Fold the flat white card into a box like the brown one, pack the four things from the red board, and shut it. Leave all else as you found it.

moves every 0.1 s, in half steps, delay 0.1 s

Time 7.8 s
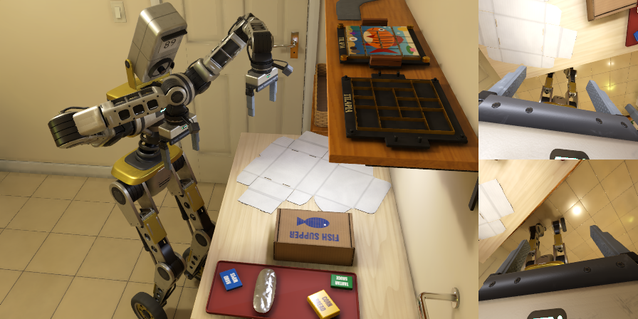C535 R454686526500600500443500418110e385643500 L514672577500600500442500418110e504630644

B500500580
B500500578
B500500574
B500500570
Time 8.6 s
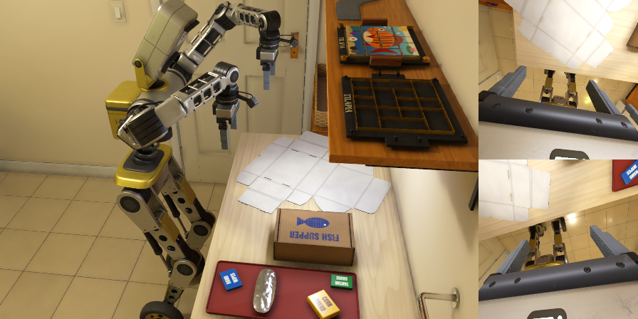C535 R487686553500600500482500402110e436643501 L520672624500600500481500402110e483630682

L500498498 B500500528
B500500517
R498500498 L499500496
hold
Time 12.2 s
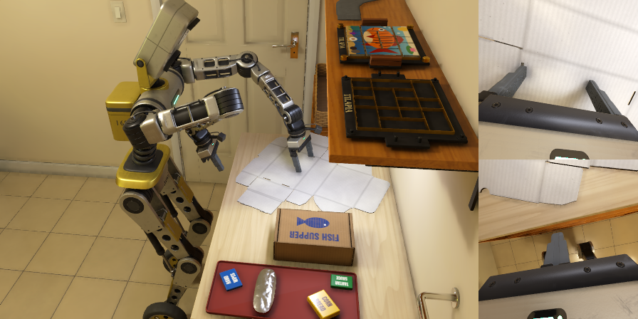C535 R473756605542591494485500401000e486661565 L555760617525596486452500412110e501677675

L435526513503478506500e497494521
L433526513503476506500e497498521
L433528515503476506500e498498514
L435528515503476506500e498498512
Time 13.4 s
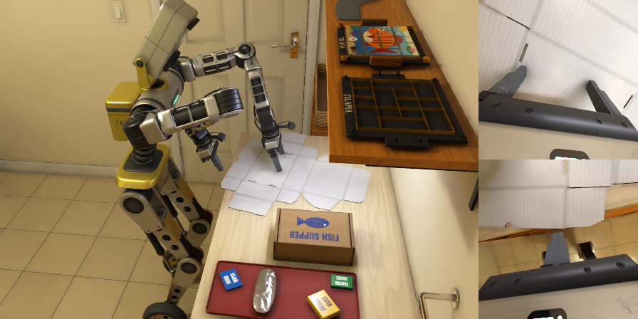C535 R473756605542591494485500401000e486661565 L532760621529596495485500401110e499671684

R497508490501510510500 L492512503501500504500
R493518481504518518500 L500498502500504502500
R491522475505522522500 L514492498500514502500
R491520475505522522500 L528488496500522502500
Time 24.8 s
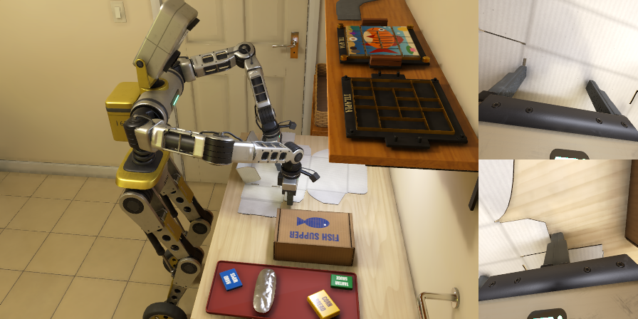C535 R536761558500600500480500402000e479678524 L533760623527596496486500401110e499671684

R504504512
R504496512
R503484510
R503470510
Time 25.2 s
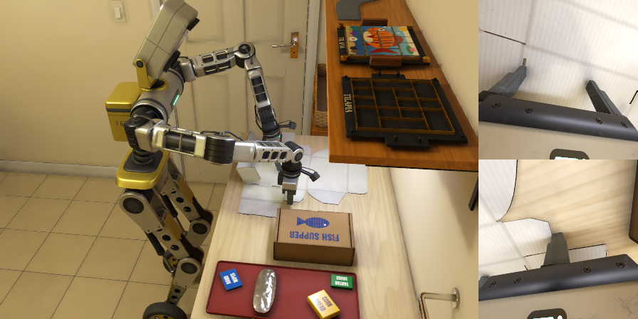C535 R536761559500600499480499402000e480678525 L533760623527596496486500401110e499671684

R504464514
R507460521
R508458531
R512460547506500499500e507478521
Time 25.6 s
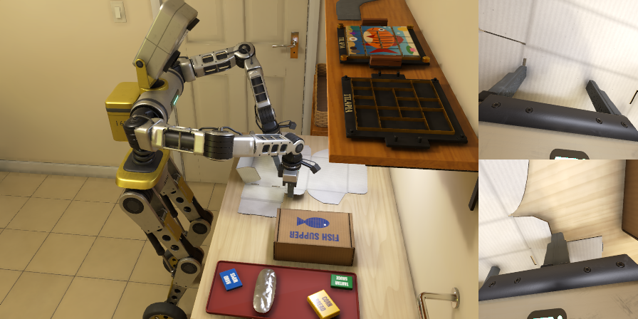C535 R537753561500600499479499402000e480675525 L533760623527596496486500401110e499671684

R514466561512500498500
R517484576524500495500
R517504582533500493500 L494524503
R519516576539500493500
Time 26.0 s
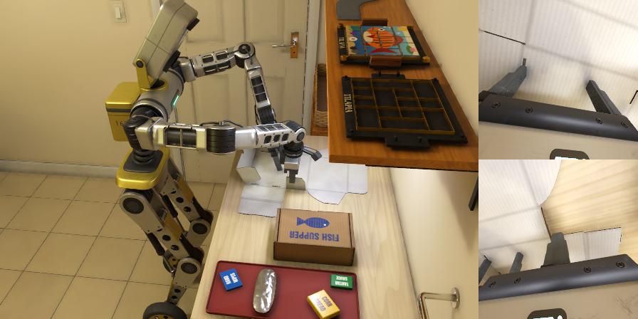C535 R539747574502599510479510403000e481672529 L533760623527596496486500401110e499671684

R517528568541500492500
R514540557535500493500
R512544545527500494500
R509540539516500496500
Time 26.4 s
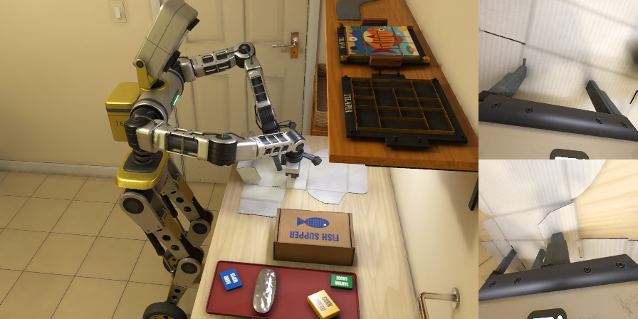C535 R542753588507593536481537409000e482681528 L533760623527596496486500401110e499671684

R507534535508500497500
R505520524
R503504504498500500500
R497474478490500503500
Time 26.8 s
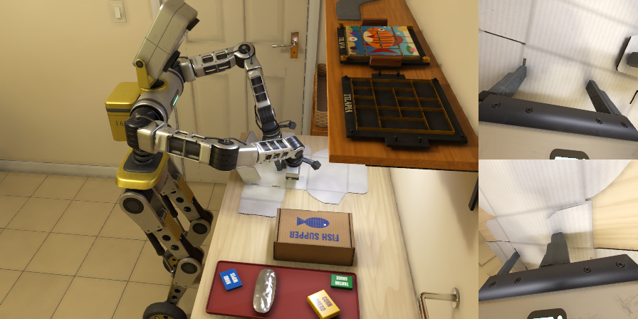C535 R543758593509591541481542411000e483687530 L533760623527596496486500401110e499671684

R493444450482500504500e494442483 Le502512500
R491426435471500506500
R490428439465500509500
R493456463475500506500
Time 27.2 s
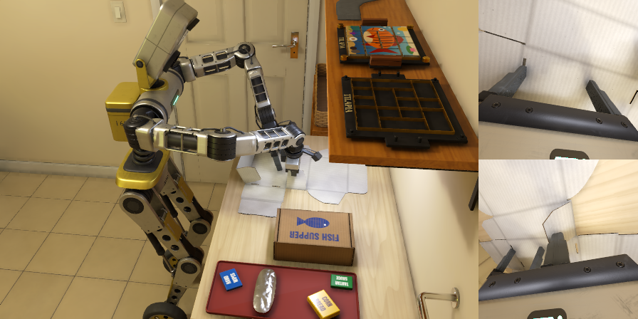C535 R542746583506596526480527406000e482677528 L533760623527596496486500401110e499671684

R498486486
hold
hold
hold
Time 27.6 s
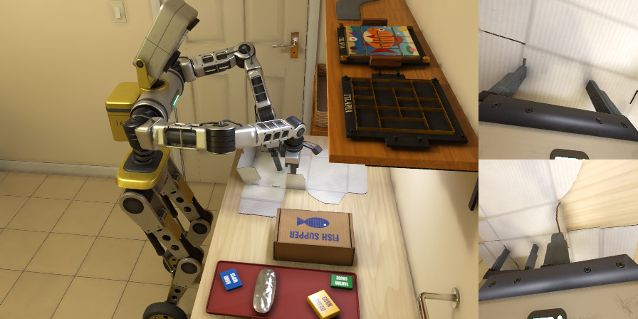C535 R541742580504598519480519404000e481672529 L533760623527596496486500401110e499671684

hold
hold
R494492503500500500540 L496488513501500504460
R487482506498500500540 L493452523501502504460
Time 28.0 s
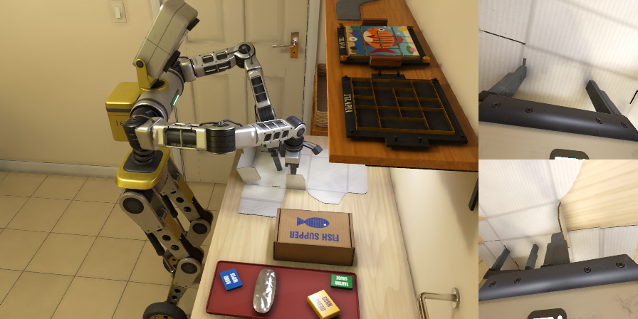C535 R541742580504598519480519404000e481672529 L532760623526596496486500401110e499671684

R480478517493500495540 L489424538497502505460
R474484530489500491540 L471426552493504509460
R472490544482502486540 L457440570492506515460
R469496553478502485537 L447452582490508517470
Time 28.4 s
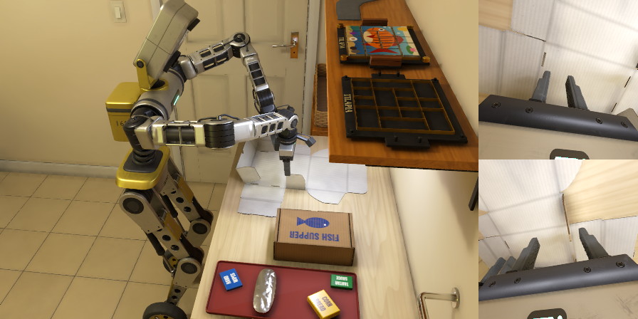C535 R536738584509599513480514403083e480667529 L528746632521598493483496401018e494664696

R469504555478502485500 L435460582489508520500e435490600
R475512552482502484500 L423472571491508519500e434500590
R482522547488502487500 L411490555495504519500e440510575
R490534542493500491500 L401506540497502519500e449514555
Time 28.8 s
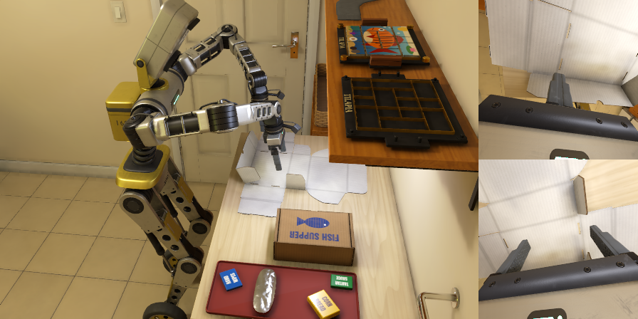C535 R530739596520598497480501402110e483660539 L513738649507599484479486403000e481662717

R492544533497500492500 L411524526498502514500
R495550523 L430540518500500512500e478534529
R498556514500500498500 L459560510e498542512
R501558508 L482570502501500504500
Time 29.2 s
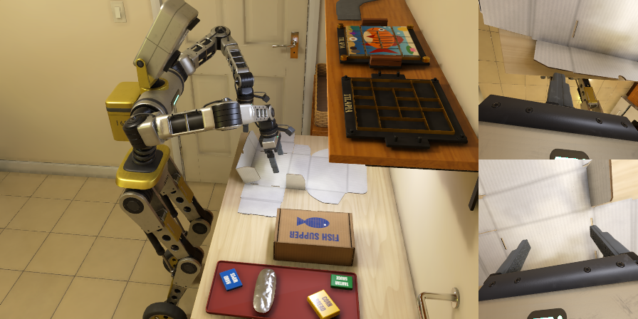C535 R529749602525597495480500402110e485663547 L496744654497599483480483404000e473667727

R501556504 L496568501
R500552502 L502558500
R500542500 L502534500e508522497
R500530500 L502512500
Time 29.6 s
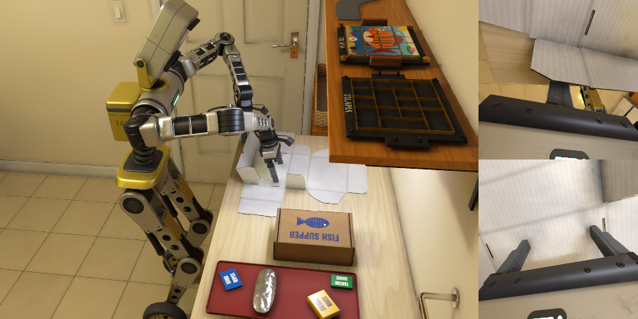C535 R529760603525597495480500402109e487670550 L495758654496599483480483404000e475674726

R500526498500500500500
hold
hold
hold
hold
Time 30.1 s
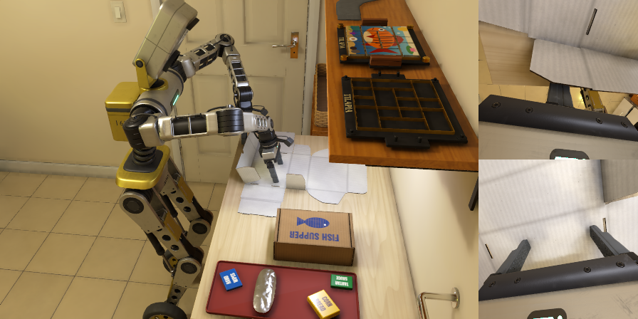C535 R529760603526596495480500402109e487670551 L495758654497599483480483404000e476675726

hold
hold
L506502499
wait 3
L535500519
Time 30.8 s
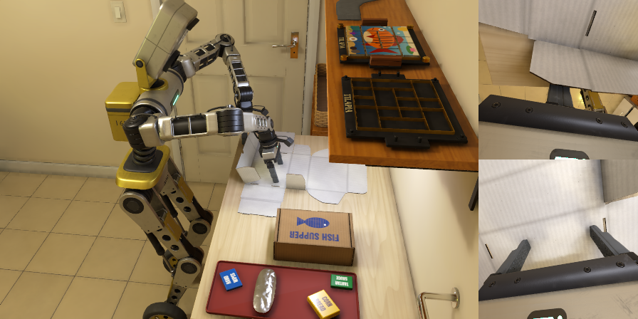C535 R529760603526596495480500402109e487670551 L495758654497599483480483404000e476675726

L567500533
L584500521496498501500
L586502492490498501500
L579502461486500504500
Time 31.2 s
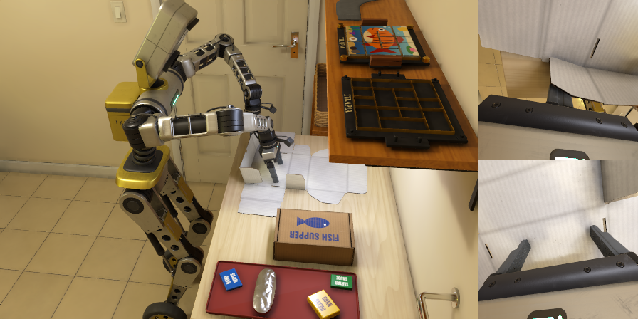C535 R529760603526596495480500402109e487670551 L504758658497598483480482404000e476676726

L564502439482500504500
L537500420480500503500e539510458
L508502414480500503500e530508466
L481502422486500502500e524504468
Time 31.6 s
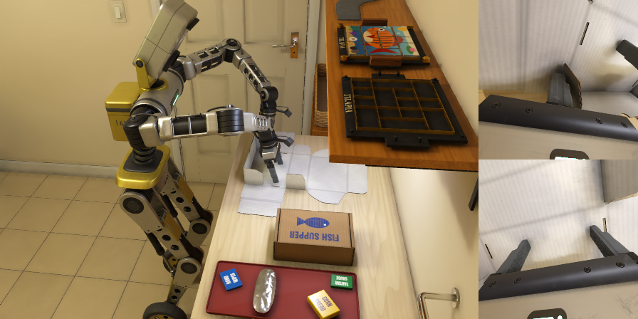C535 R529760603526596495480500402109e487670551 L519758646494595470481470407000e484678717

R500528500 L463502436492500501500
L454500456496500501500
L456502474
L474504489
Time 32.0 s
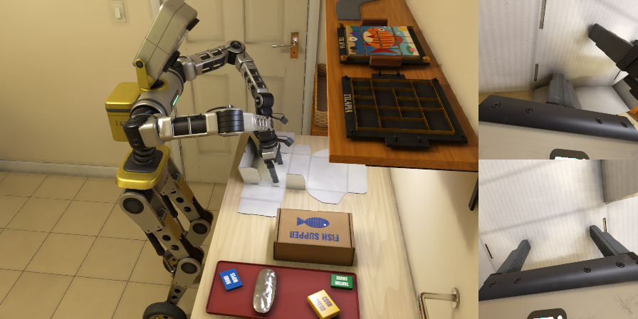C535 R529760603526596495480500402109e487671551 L512758632493593464481463409000e488679712

L498502500
L535502521
L565502546502500502500
L566504568508500499500
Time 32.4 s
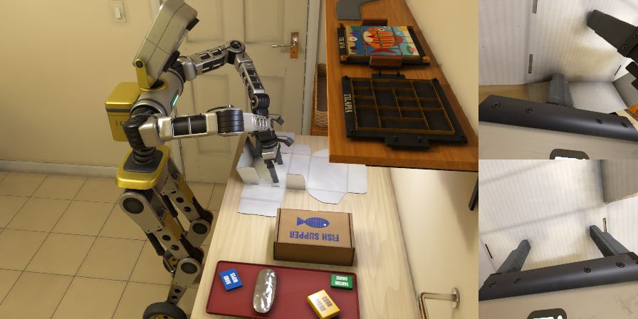C535 R529760603526596495480500402109e487671551 L511758633493593464481463409000e488679713

L559502577516500498500e491492511
L574500567522500497500e508482487
L595498547525500494500
L608498536527500494500
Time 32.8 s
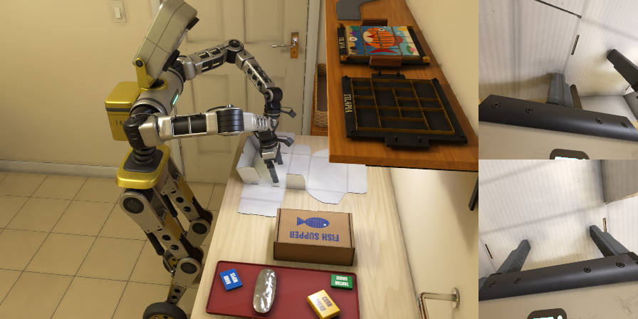C535 R529760603526596495480500402109e487670551 L525757647494596473481472406000e487678714

L610498535527500494500
L610498535527500494500
L605498532525500494500
L567500519518500496500
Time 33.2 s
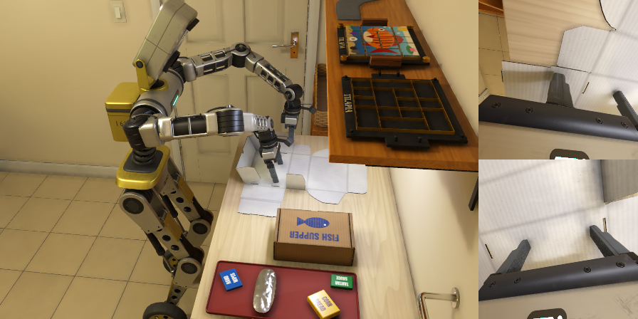C535 R529760603526596495480500402109e487671551 L548756655498600492480492402000e495678700

hold
L506504501
hold
hold
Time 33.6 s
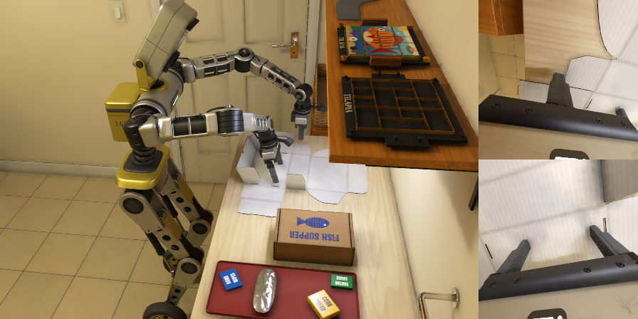C535 R529760603526596495480500402109e487671551 L556756658500600500480500402000e498679693

hold
hold
hold
L502506500
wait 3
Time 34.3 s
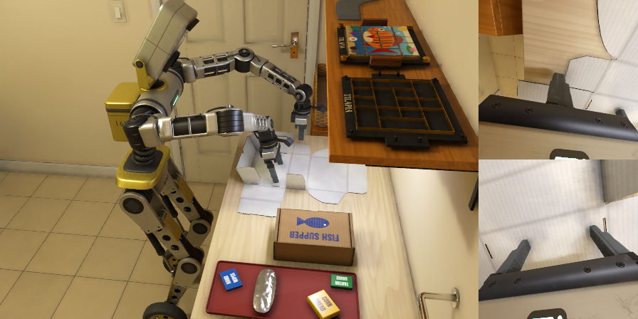C535 R529760603526596495480500402109e487671551 L556756657501600500480500402000e498679693

L504516501
L504528499
L501530496500500502500
L501522494
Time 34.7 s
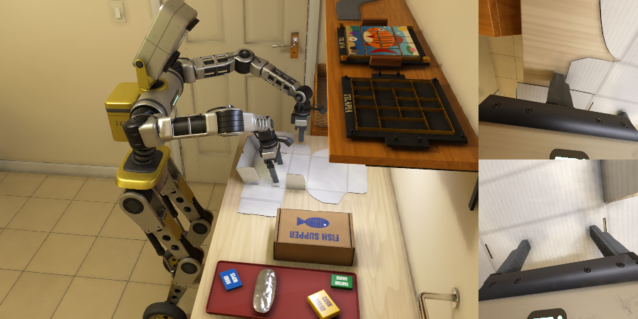C535 R529760603526596495480500402109e487671551 L556759657501600500480500402000e498681692

L501514492
L501506492
L501496490
L501484494
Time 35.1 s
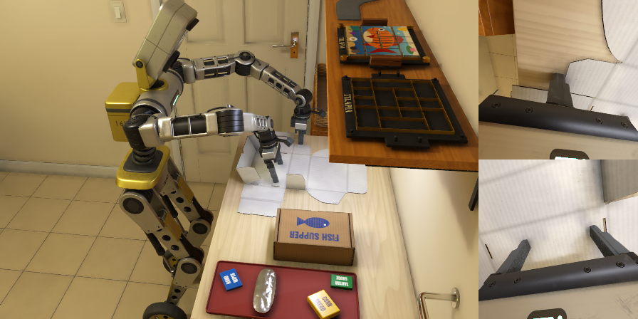C535 R529760603526596495480500402109e487671551 L556761656500600500480500402000e498682691

L503472492
L500466488
L499462480e499470496
L498460470
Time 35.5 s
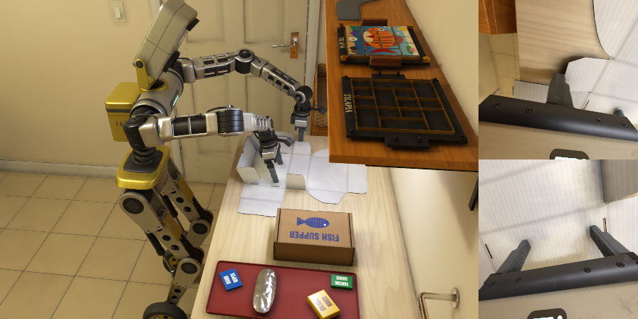C535 R529760603526596495480500402109e487671551 L556756655500600501480501402000e498679691

L496462454494500501500
L492468441488500502500
L490484425476500505500
L487504417467500509500
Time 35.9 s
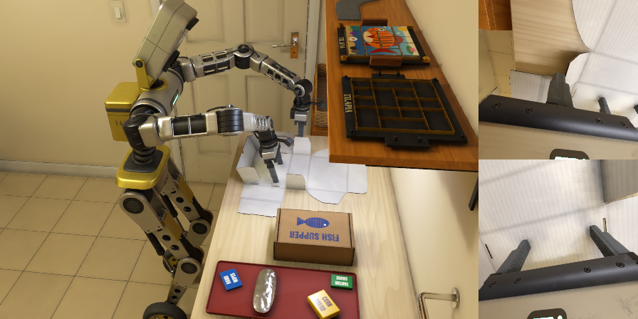C535 R529760603526596495480500402109e487671551 L554747648500600497480498402000e498674690

L490518425461500509500
L491530433461500507500
L492542445465500507500
L494546454473500506500
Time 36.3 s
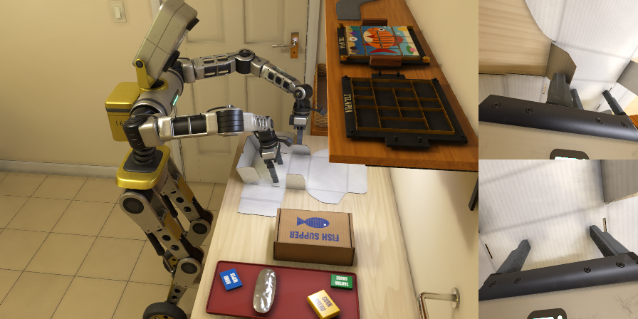C535 R529760603526596495480500402109e487671551 L551749631494596472481471406000e499681689

L495542460482500504500
L495534464
L499522480
L504506497
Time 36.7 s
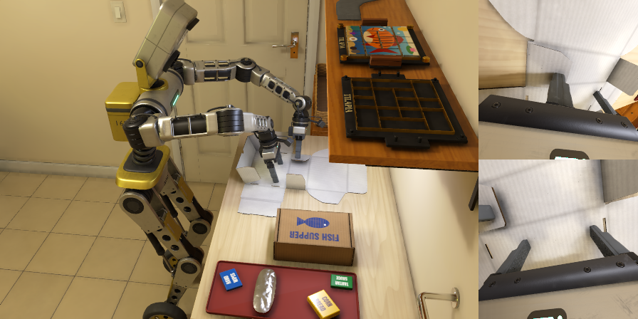C535 R529760603526596495480500402109e487671551 L549757622491591459482458411000e499689687

L509474525508500499500
L513444551520500495500
L517426564529500494500e496428515
L515430563535498493500
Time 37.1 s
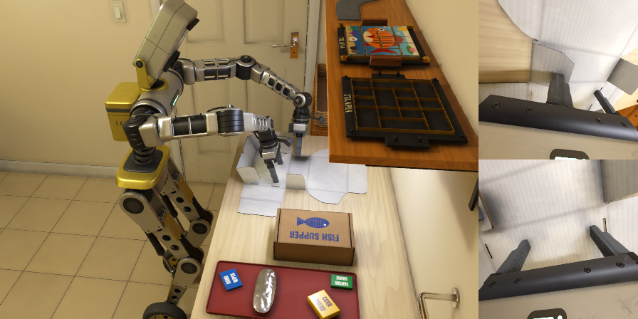C535 R529760603526596495480500402109e487671551 L550752627493593465481464409000e499684689

L511456539526500496500
hold
hold
hold
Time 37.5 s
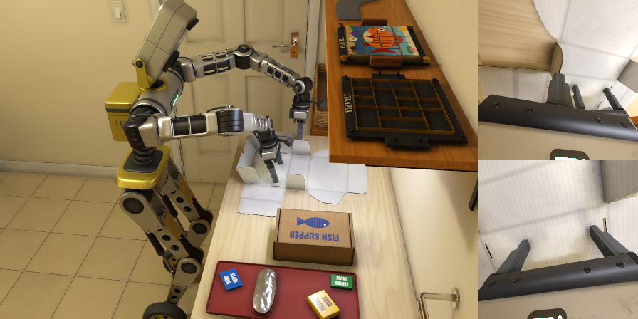C535 R529760603526596495480500402109e487671551 L552742635496598481480481404000e498674689

hold
hold
hold
hold
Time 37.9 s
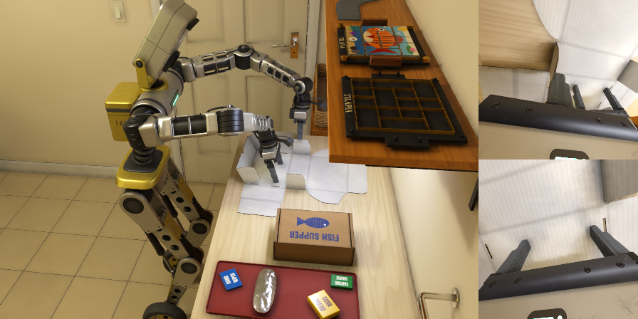C535 R529760603526596495480500402109e487671551 L552742635496598481480481404000e499674689

L512502500508500499526
L520500501518500498500
L524502501522500495500
L523506503520500495500
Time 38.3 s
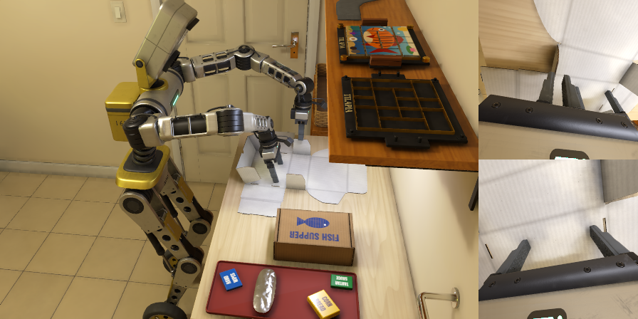C535 R529760603526596495480500402109e487671551 L553742635497599487480487403026e499674685

L519516503516498498500
L514530502512500498500
L508544501
L504548499
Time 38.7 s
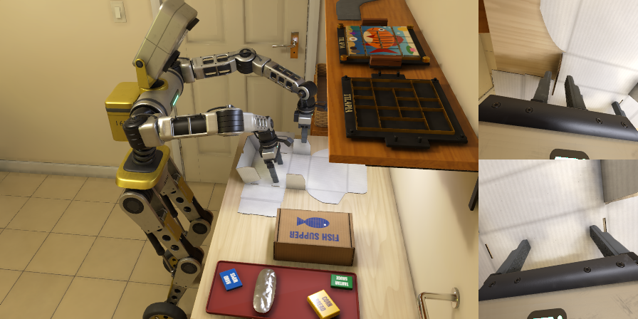C535 R529760603526596495480500402109e487671551 L557744636500600500480500402026e501675678

L504532501
hold
hold
hold
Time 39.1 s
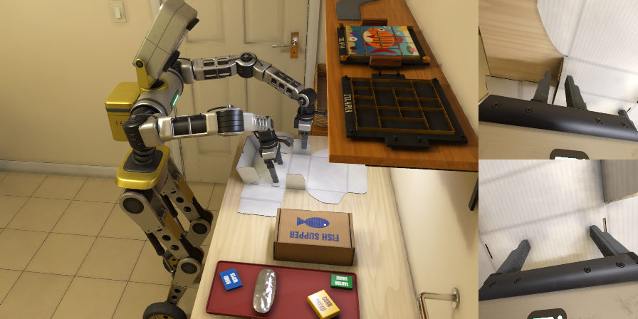C535 R529760603526596495480500402109e487671551 L557751636500600500480500402026e501678677

L502504500500498500474
hold
hold
hold
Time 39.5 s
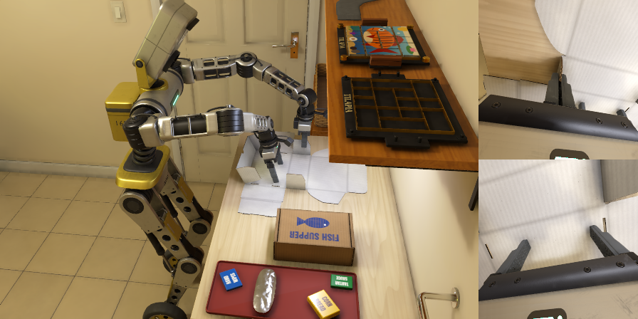C535 R529760603526596495480500402109e487671551 L557751635500600499480500402002e501678677

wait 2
L501498504
L490492503
L476484503502500498500
L464478505499500496500
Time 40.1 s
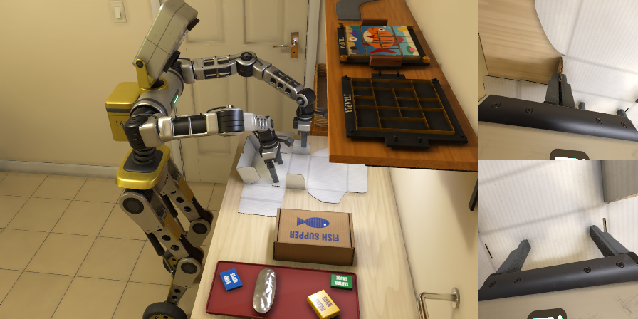C535 R529760604526596495480500402109e487670551 L557750635501600499480500402002e501677679

L454478504497502496500
R503528494 L446482505497502496500
L440488504497504496500e482466545
L438498502497506496500
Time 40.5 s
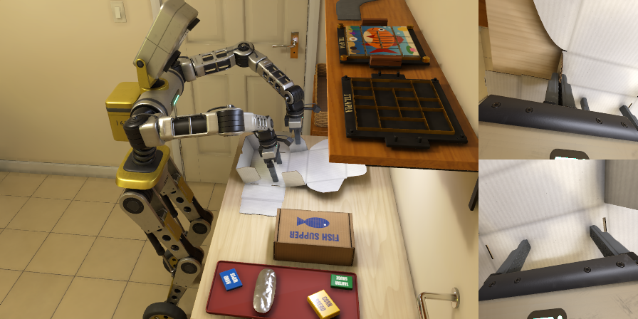C535 R528760604525597496482500402109e487670551 L550748638513599499483501401003e498670690

L438508502498508498500
L436522503498508502500
L438536502501508506500
L442550502
